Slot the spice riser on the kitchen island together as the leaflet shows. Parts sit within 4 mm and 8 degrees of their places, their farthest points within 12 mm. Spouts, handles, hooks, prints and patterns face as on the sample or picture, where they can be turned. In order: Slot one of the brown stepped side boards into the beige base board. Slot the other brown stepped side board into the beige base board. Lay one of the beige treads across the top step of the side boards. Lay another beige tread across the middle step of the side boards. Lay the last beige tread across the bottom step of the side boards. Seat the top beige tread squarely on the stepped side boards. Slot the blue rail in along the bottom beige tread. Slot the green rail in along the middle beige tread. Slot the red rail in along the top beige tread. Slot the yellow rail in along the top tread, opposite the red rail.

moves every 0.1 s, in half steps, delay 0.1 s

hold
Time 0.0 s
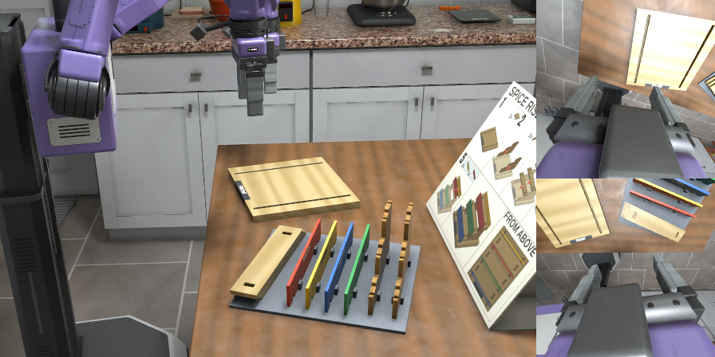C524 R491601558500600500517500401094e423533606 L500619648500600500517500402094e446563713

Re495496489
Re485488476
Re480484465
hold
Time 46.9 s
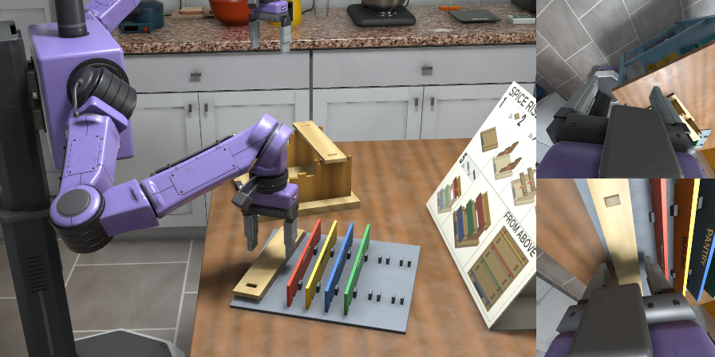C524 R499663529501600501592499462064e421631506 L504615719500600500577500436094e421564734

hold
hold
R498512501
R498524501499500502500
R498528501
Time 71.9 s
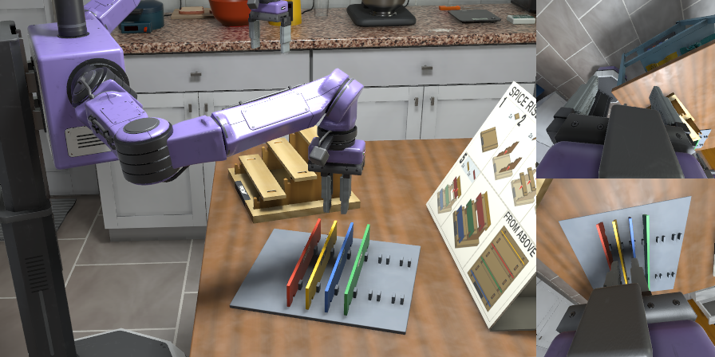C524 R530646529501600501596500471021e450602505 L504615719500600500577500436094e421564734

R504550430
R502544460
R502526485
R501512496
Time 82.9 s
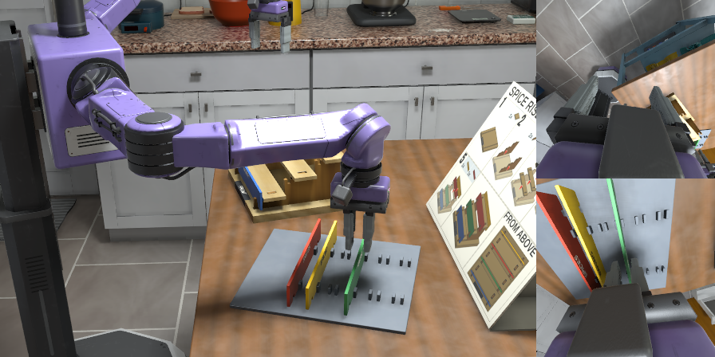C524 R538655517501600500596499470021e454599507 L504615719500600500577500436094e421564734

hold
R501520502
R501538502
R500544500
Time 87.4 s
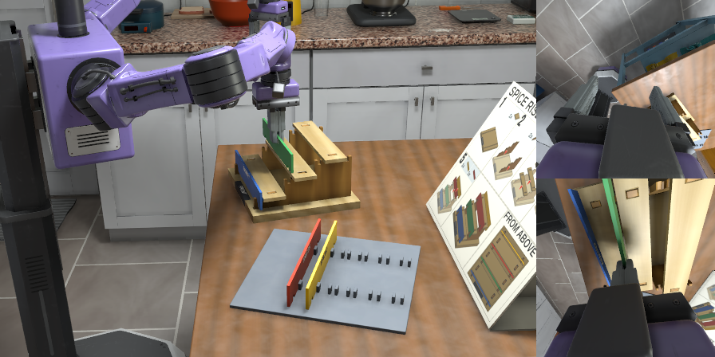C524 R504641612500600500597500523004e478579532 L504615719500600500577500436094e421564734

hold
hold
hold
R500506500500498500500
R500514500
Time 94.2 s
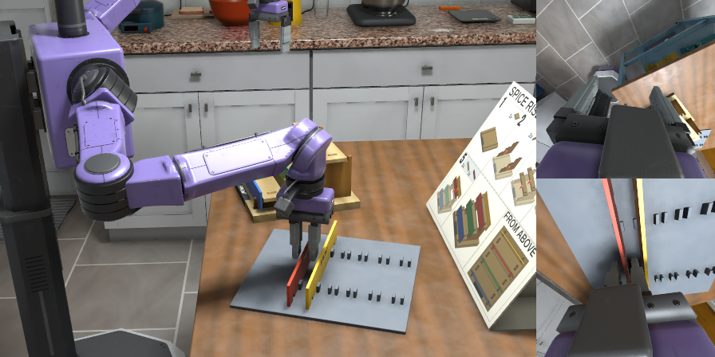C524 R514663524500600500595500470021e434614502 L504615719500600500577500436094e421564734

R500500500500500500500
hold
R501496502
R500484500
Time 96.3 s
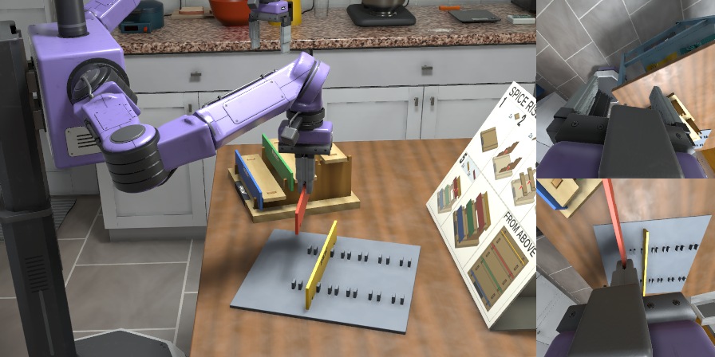C524 R517638552500600499599500485004e451599506 L504615719500600500577500436094e421564734

R509470625502474499500
R509470627502474499500
R509472627502474499500
R509472627502472499500
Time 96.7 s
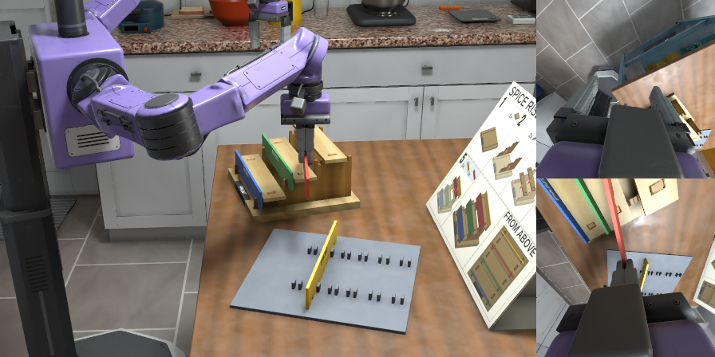C524 R518633575500600499600500501004e465588515 L504614719500600500577500436094e421564734

R509474627502472499500
R510480629502474499500
R509488627502478499500e560464588
R508502617502484499500e553478584
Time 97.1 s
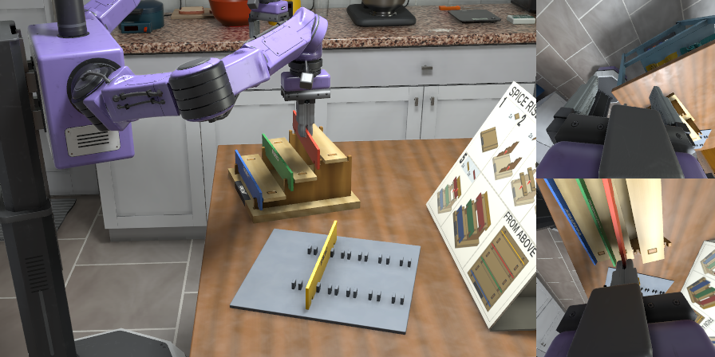C524 R520629599500600499598501518004e477579530 L504614719500600500577500436094e421564734

R507516598e543492573
R505528565
R504532534
R504524511
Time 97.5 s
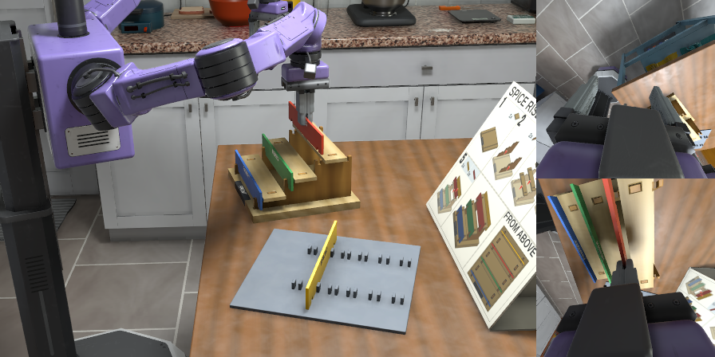C524 R521632615499600499597501523004e483578541 L504615720500600500577500436094e421564734

hold
hold
hold
hold
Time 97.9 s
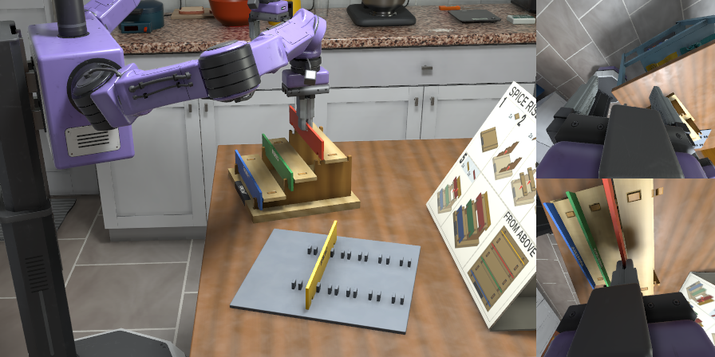C524 R521634616500600500597500523004e483579541 L504615719500600500577500436094e421564734

R501506498
R501512496500498500500
R499518496
R499518498
R500524500
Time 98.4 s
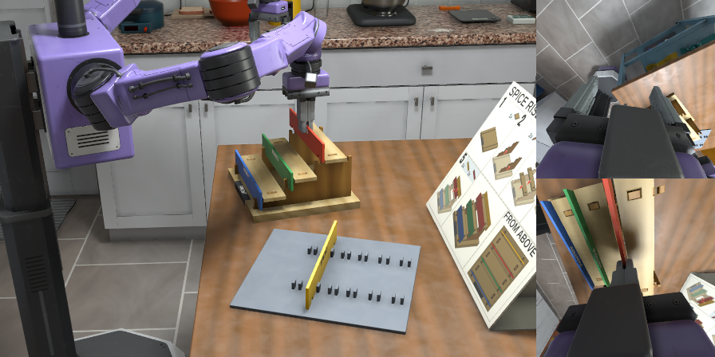C524 R521636615500600500597500524004e483580540 L504615719500600500577500436094e421564734

R500528500
R500534500
R502538499
R502534499
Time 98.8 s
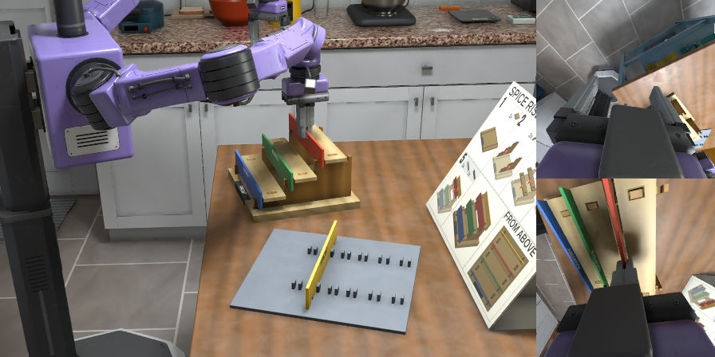C524 R521640616501600500597499524004e484581540 L503614719500600500577500436094e421564734

hold
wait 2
R501522498
R501526498
hold
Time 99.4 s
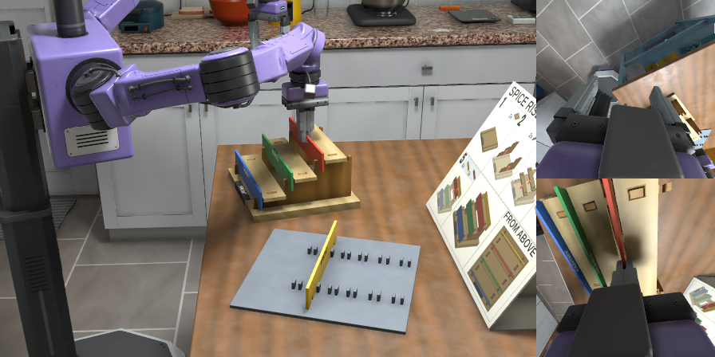C524 R521641616501600501597499524004e484582540 L503614719500600500577500436094e421564734

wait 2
R501524498
R501512498
R501502498
R501498498
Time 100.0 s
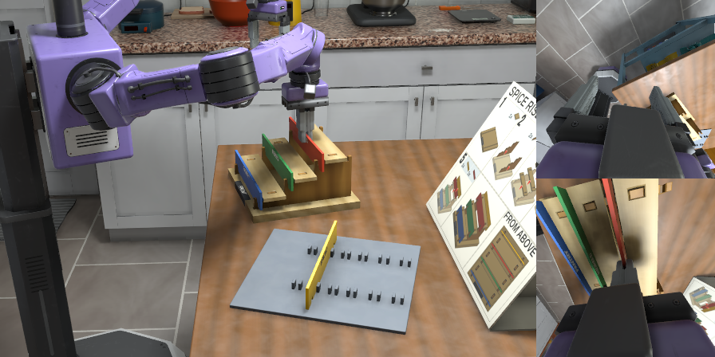C524 R521641616501600501597499524004e484581540 L503614719500600500577500436094e421564734

Re502506499
hold
hold
hold
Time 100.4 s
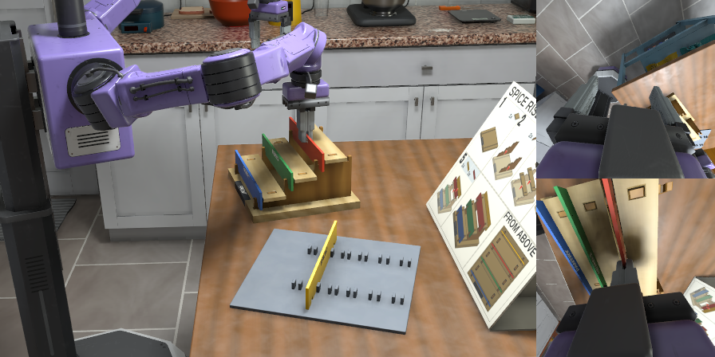C524 R521641616500600500597500524004e484582540 L504614719500600500577500436094e421564734

R500498500500500500517
hold
R500500500
hold
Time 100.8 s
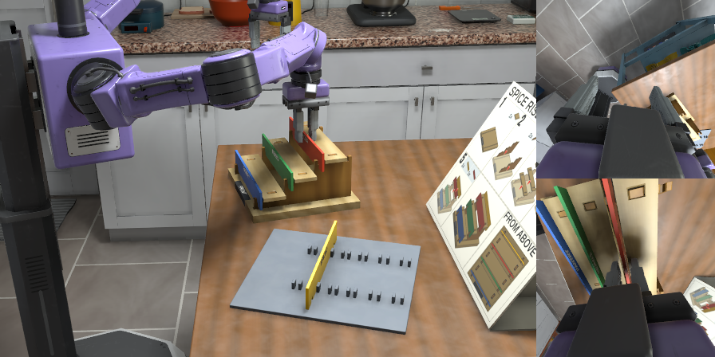C524 R521641615500600500597500524021e484582540 L504614719500600500577500436094e421564734

R500496500
R500478500
R501456496
R500440479
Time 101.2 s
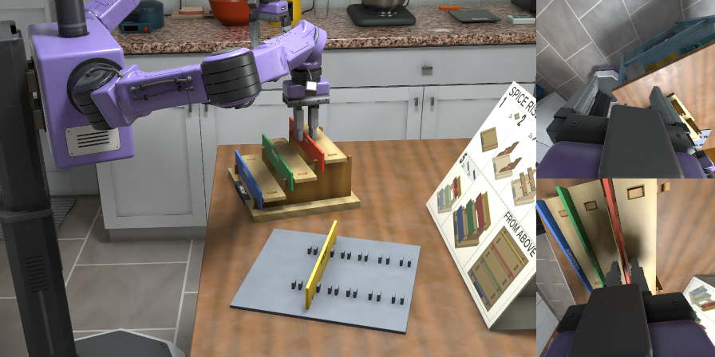C524 R521638615500600500597500524021e483581540 L504615719500600500577500436094e421564734

R500436458
R499454427500502500500
R501480399500506500500
R502506382500514500500e452538418
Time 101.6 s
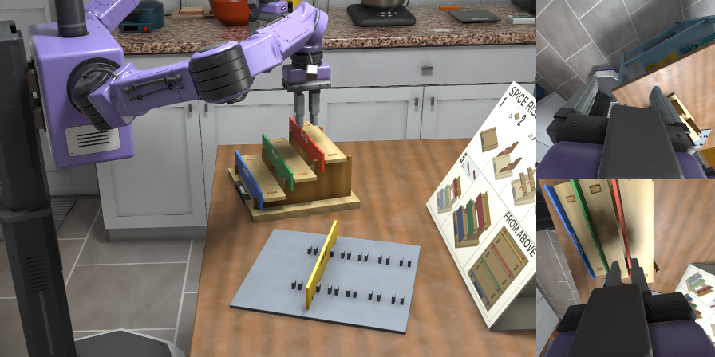C524 R521629604500600500597500523021e478579532 L504615719500600500577500436094e421564734

R501520380500520500500
R501532380498522501500
R502538382498524501500
R502540384498524501500
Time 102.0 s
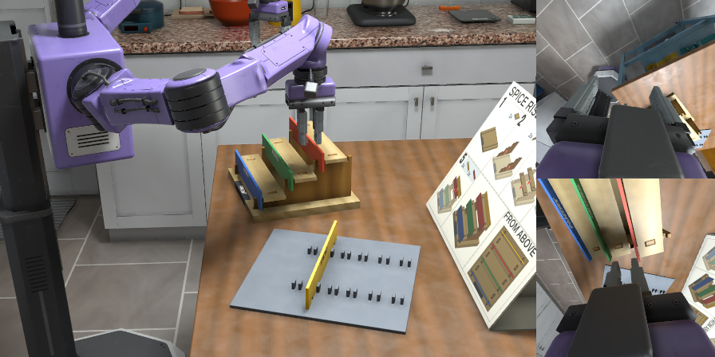C524 R522634582500600501600499510021e468587518 L504615719500600500577500436094e421564734

R500542385498524501500
R500542385498524501500
R502542384500524500500
R502540384500524500500
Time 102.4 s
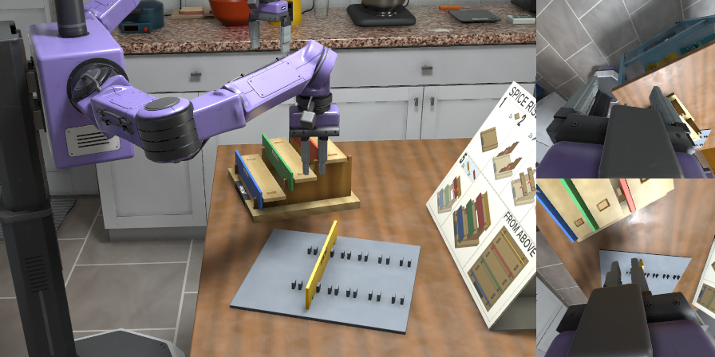C524 R522641561500600501600500494021e456596509 L504614719500600500577500436094e421564734

R500542385498524501500
R500542385498524501500
R501540387498524501500
R502538391498522499500
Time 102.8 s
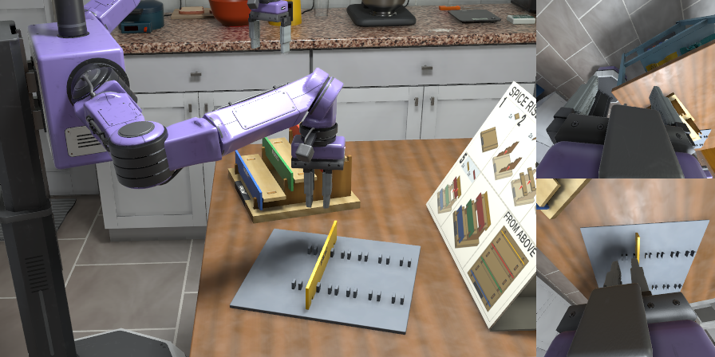C524 R522649540500600501598500479021e446604504 L504615719500600500577500436094e421564734

R503536399498518499500
R500530418500512500500
R501520441500506500500
R501510468
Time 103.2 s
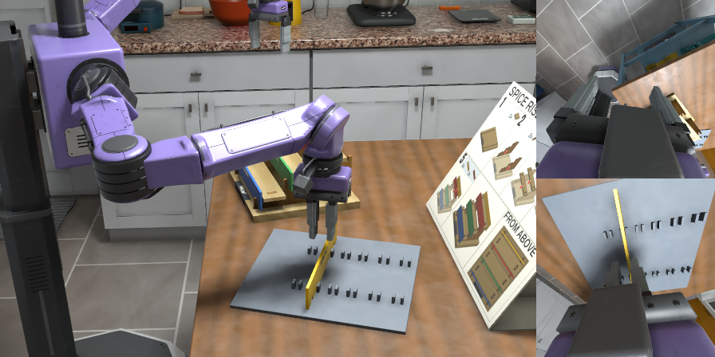C524 R522655524500600501596500470021e441607503 L504614719500600500577500436094e421564734

hold
R499500498
hold
hold
R504500499
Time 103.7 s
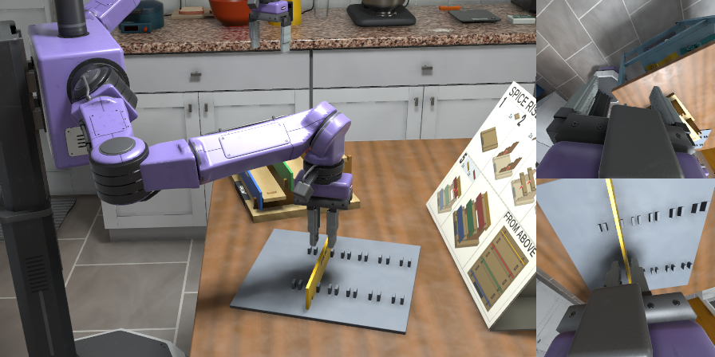C524 R522655522500600500595500470021e441608502 L504615719500600500577500436094e421564734

R508502498
hold
hold
hold
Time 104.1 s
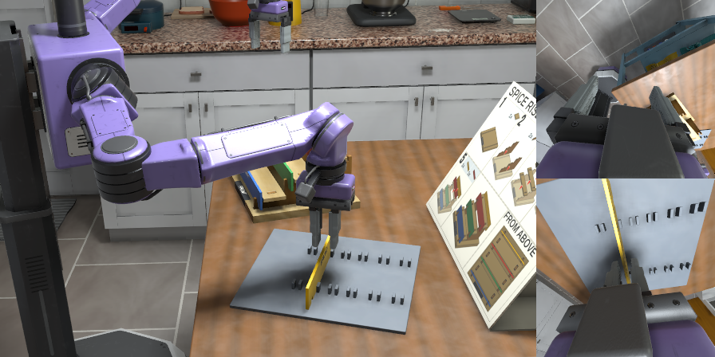C524 R523655522500600500595500470021e442607503 L504615719500600500577500436094e421564734

hold
R500518500
R498536501
R498544501
R498536501
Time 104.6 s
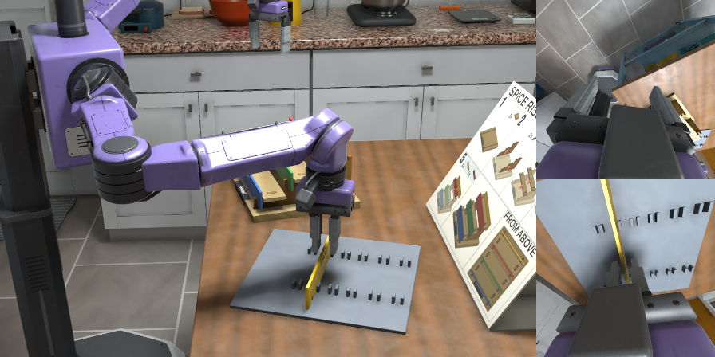C524 R523660522500600500595500470021e441607503 L504615719500600500577500436094e421564734

R500522500
hold
hold
R498500501498500501479
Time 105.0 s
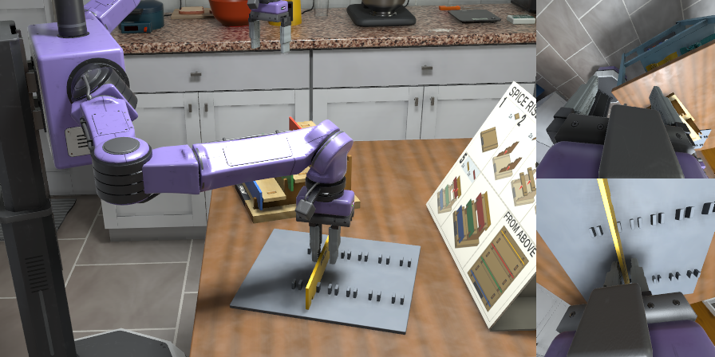C524 R523663522500600500595500470021e441608503 L504615719500600500577500436094e421564734

hold
R500498500500500500500
hold
R500496500
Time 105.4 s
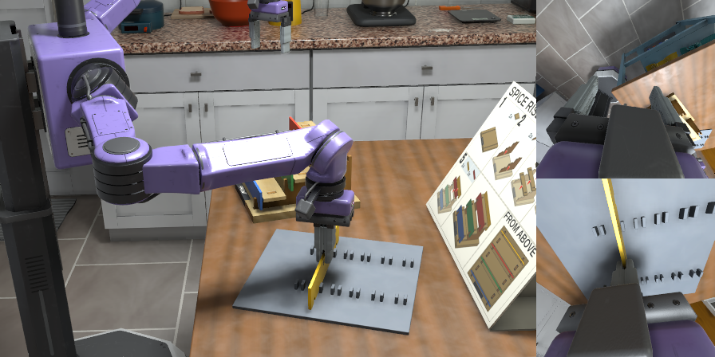C524 R523663522500600500595500470004e441608503 L504615719500600500577500436094e421564734

R500484500
R500470500
R500460500
R498458501
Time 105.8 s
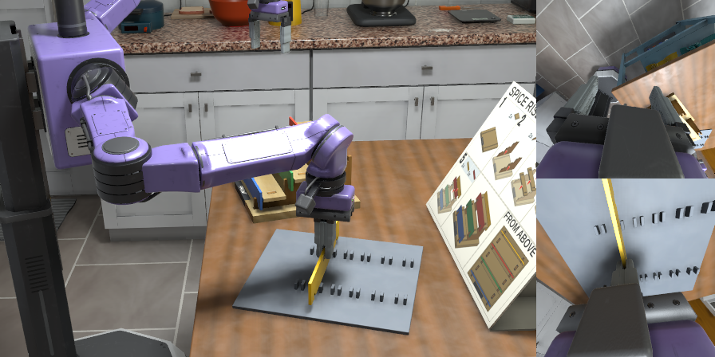C524 R523659522500600500595500470004e441607503 L504615719500600500577500436094e421564734

R500470500
hold
hold
hold
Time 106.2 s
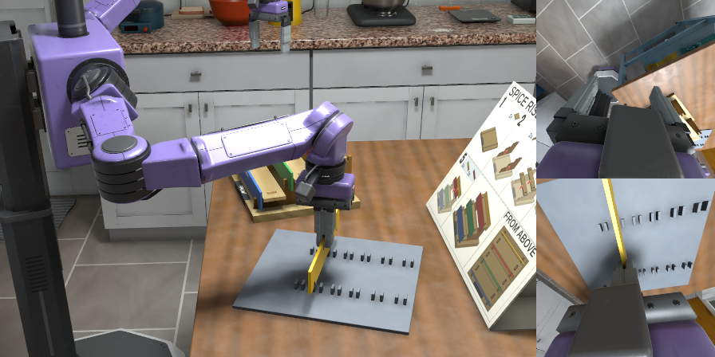C524 R523655521500600500595500470004e442607503 L504615719500600500577500436094e421564734

hold
R499478504
R499454511
R502426529
R506414546
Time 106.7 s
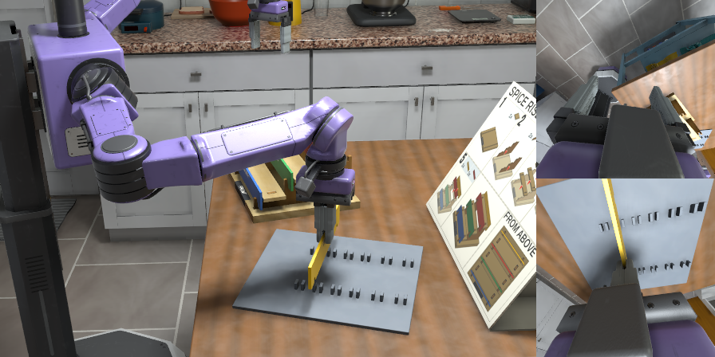C524 R523650523500600500595500470004e443606503 L504614719500600500577500436094e421564734

R510416572
R511428591
R513442605
R515454610
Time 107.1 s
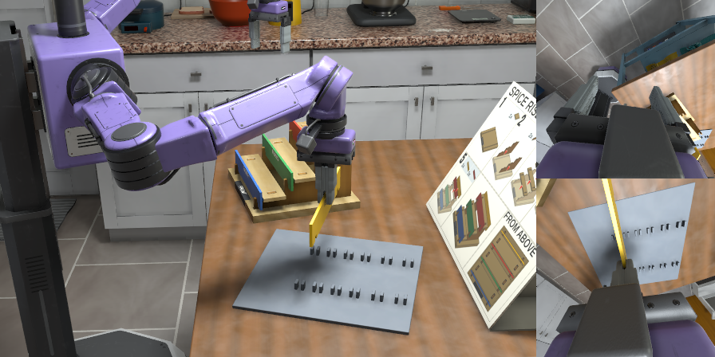C524 R525635536500600500595499470004e451599506 L504615719500600500577500436094e421564734

R514466615
R515474619
R515478619500492500500
R516478621502482499500
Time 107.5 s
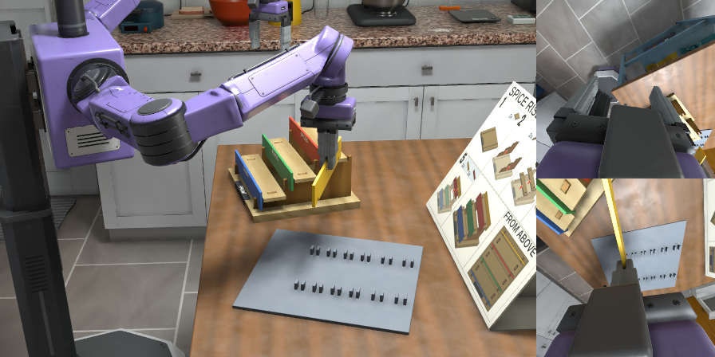C524 R528629557500600499596500470004e462591512 L504614719500600500577500436094e421564734

R515480619502472499500e564464558
R515480619502466499500
R516480621502462499500
R518482620502460499500
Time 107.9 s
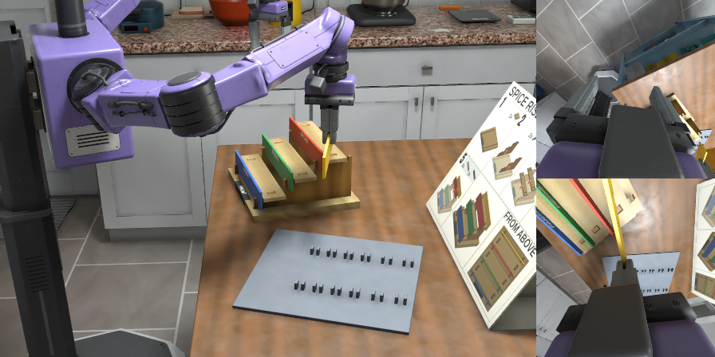C524 R531625579500600499599500488004e473584524 L504615719500600500577500436094e421564734

R518484620502460499500
R516492621500460500500e554484586
R516502621500464500500
R517516616501470498500
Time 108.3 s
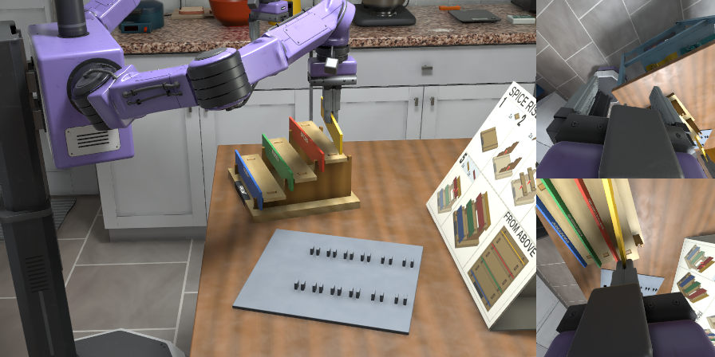C524 R534623601499600499599501513004e483580540 L504614719500600500577500436094e421564734

R515536596501482498500
R511550572
R508552539
R505542517
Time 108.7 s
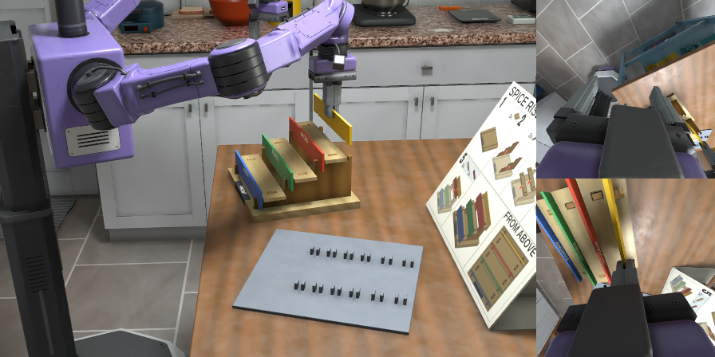C524 R536630618500600499597501523004e488581551 L504615719500600500577500436094e421564734

R503526503502500499500
hold
hold
hold
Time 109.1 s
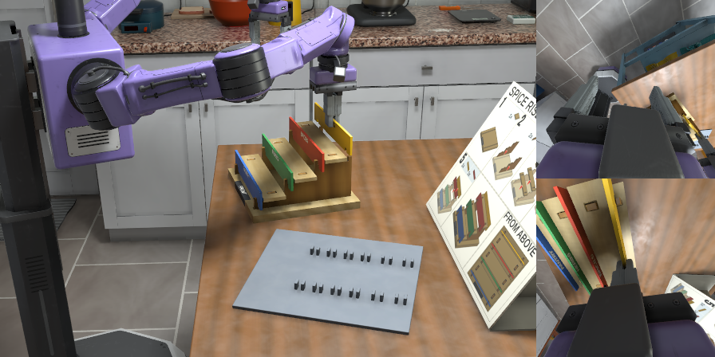C524 R536634620500600500597500523004e488583551 L504615719500600500577500436094e421564734

R499506498
R499512496502498499500
R499518496
R499520498e503516495
R500524500e504518499
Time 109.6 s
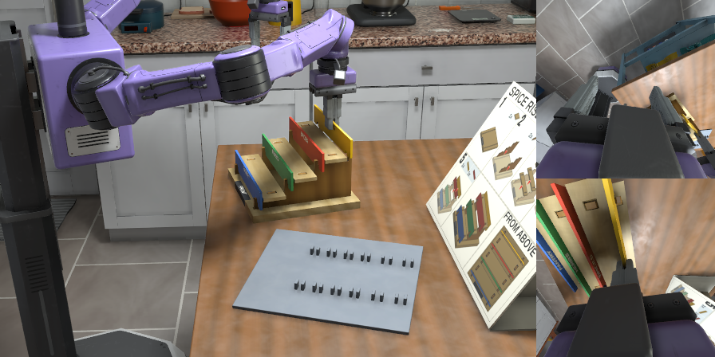C524 R536636619500600501597500524004e488584550 L504615719500600500577500436094e421564734

R500528500
R500534500
R499536498
R499528498499500502500
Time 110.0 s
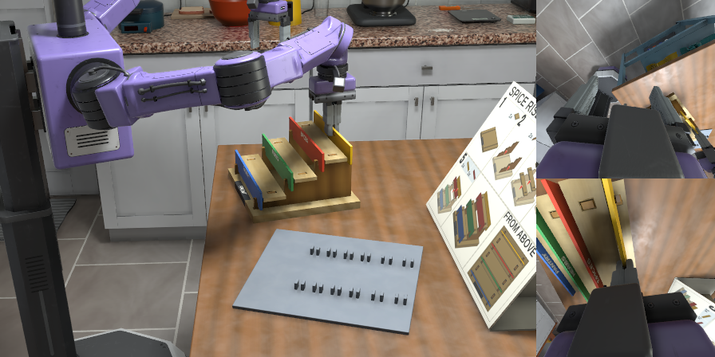C524 R536641619501600501597499524005e489587549 L503614719500600500577500436094e421564734

hold
hold
hold
R499520498
R501526498
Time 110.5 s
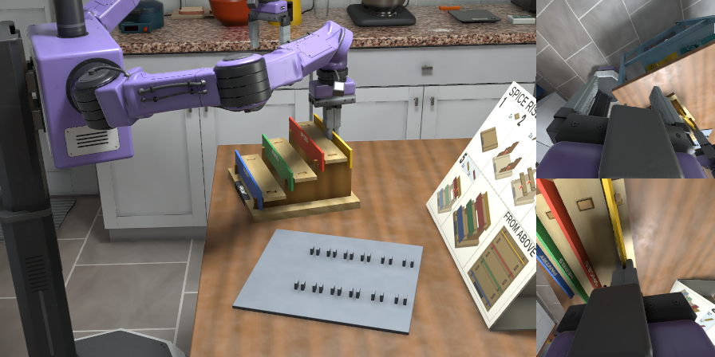C524 R536642619501600501597499524004e489587549 L503614719500600500577500436094e421564734

hold
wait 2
R501524498
R499514498
R499502498
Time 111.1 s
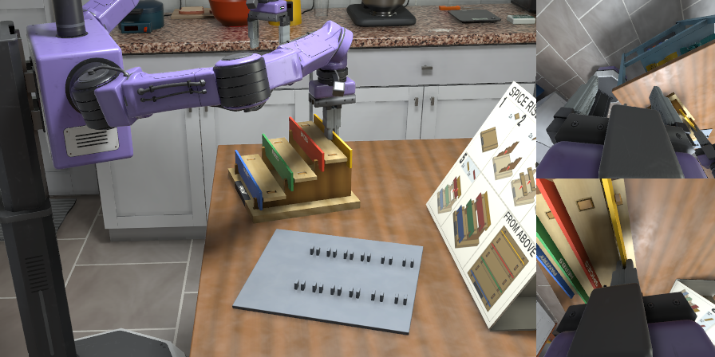C524 R536642619501600501597499524004e489587550 L503614719500600500577500436094e421564734

R499500498
hold
hold
R499500498500500500517
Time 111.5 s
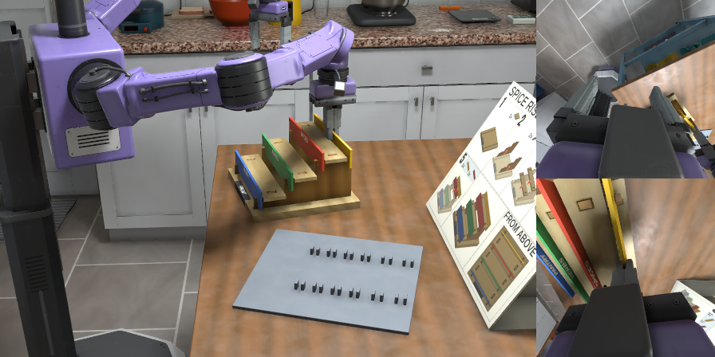C524 R536642619500600500597500524004e489586550 L504615719500600500577500436094e421564734

hold
hold
R500500500
R500496500
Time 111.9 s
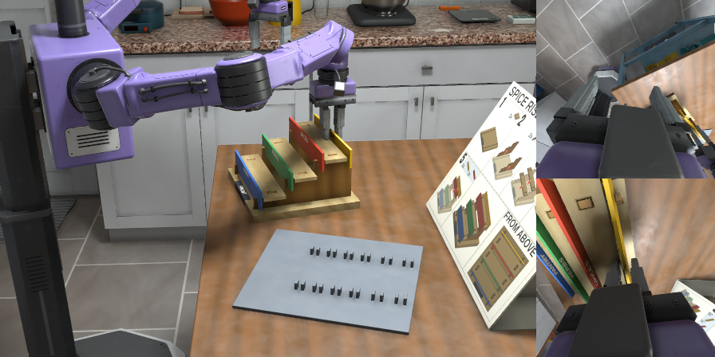C524 R536642619500600500597500524021e489586550 L504614719500600500577500436094e421564734

R500482500
R498464501
R489450497e494484494
R479444492
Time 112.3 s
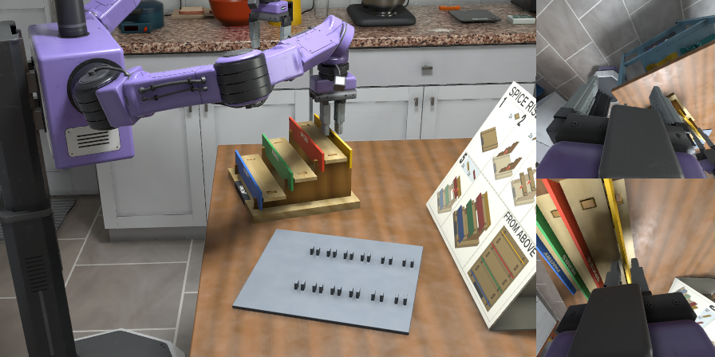C524 R535635619500600500597500524021e488584550 L504615719500600500577500436094e421564734

R462434484
R447424478500500500540
R440420474500500500540
R440426474500500500540
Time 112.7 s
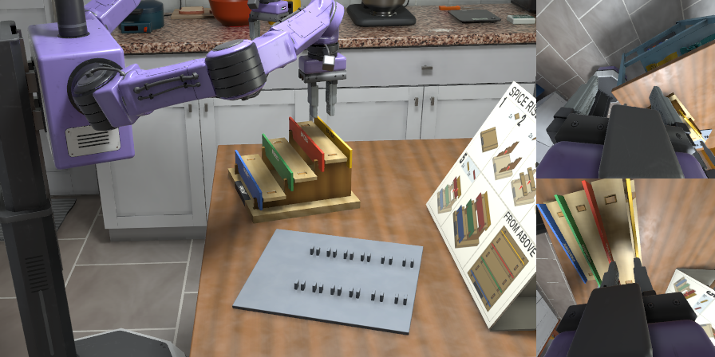C524 R527623615500600501597499524060e484578544 L504615719500600500577500436094e421564734

R450440480501500502534e479478473
R464458486
R481478493
hold
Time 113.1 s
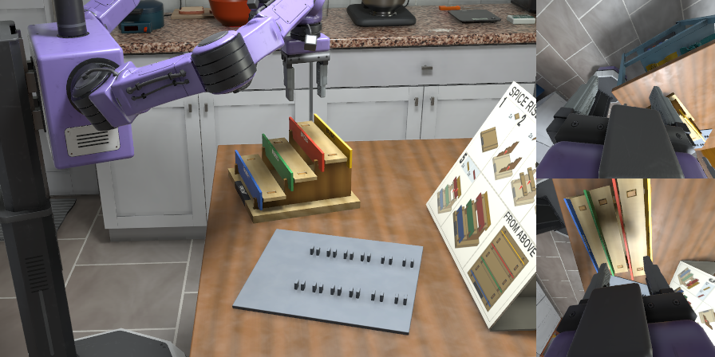C524 R520614613500600501597500524061e481575539 L504614719500600500577500436094e421564734

R498500501498500501500
R498500501
hold
hold
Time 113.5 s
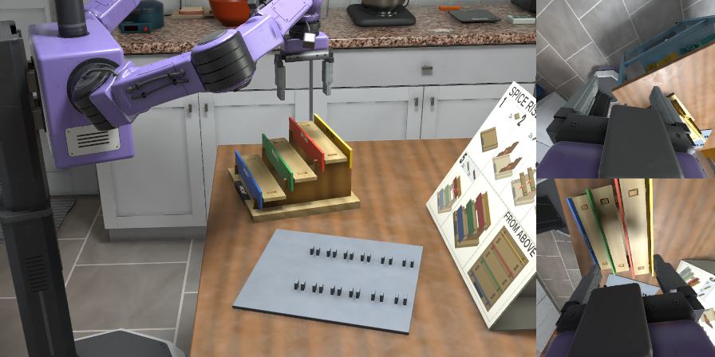C524 R520614613500600500597500524094e481574540 L504615719500600500577500436094e421564734

hold
hold
hold
hold
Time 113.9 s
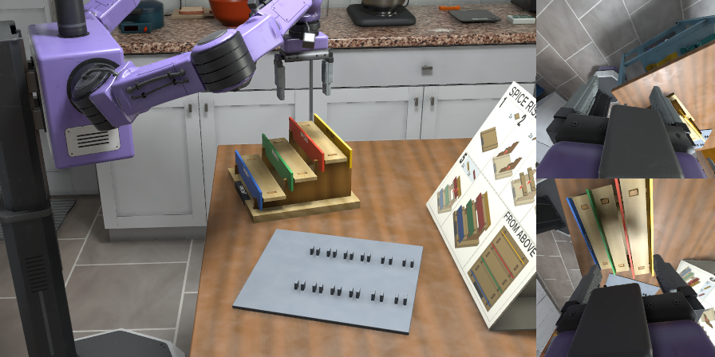C524 R520614613500600500597500524094e481574540 L504615719500600500577500436094e421564734

hold
hold
hold
hold
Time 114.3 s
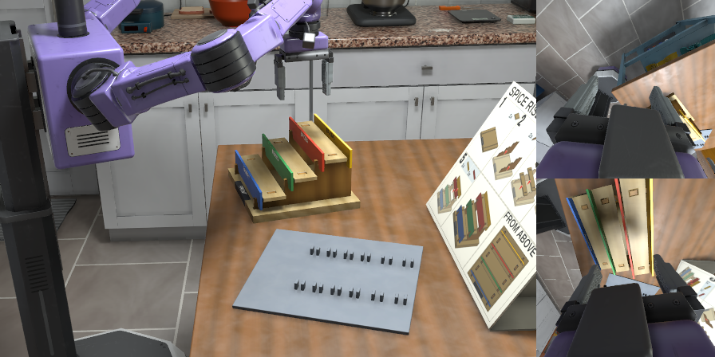C524 R520614613500600500597500524094e481574540 L504615719500600500577500436094e421564734

done
